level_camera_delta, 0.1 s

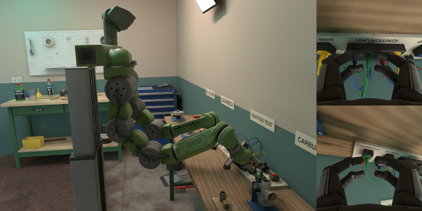R 391 505 1036, 58 76 29, -45 1 89, 22, tips 18 -19 130, 18 19 131, -18 19 130, -18 -19 130. L 410 530 1268, 64 77 5, -8 0 100, 22, tips 18 19 130, 18 -19 131, -18 -20 131, -18 20 131. Base. Camera 585, -1 20 98, 100 3 0

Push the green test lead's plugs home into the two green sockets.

R497497494500495502500i500500500m500500500r500500500 L501500501500500500501t500500500i500500500m500501500r500501501
